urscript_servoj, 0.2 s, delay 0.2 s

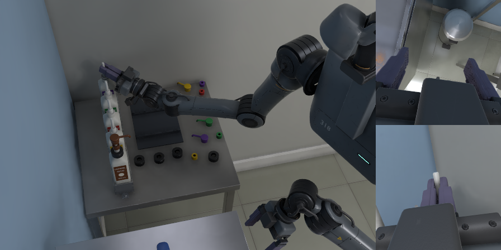R joints 2 16 49 73 12 19 10, 383 -820 1010, 49 -82 30, -86 -51 0, 7. L joints 12 19 -57 132 -1 -100 45, 350 -3 976, 47 -15 -87, -30 -96 0, 94. Torso joints 477. Base. Camera 864 371 2243, -36 -51 -78, -81 58 0
servoj([0.0341, 0.2741, 0.8487, 1.2743, 0.2146, 0.3399, 0.1747]) # right
rq_move(235) # right
servoj([0.2073, 0.3235, -0.9996, 2.2974, -0.0149, -1.7460, 0.7770]) # left
rq_move(0) # left
set_torso([0.477])
set_base([0.000, 0.000, 0.0000])

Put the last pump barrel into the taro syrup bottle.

servoj([0.0388, 0.2754, 0.8476, 1.2519, 0.2158, 0.3586, 0.1761]) # right
rq_move(178) # right
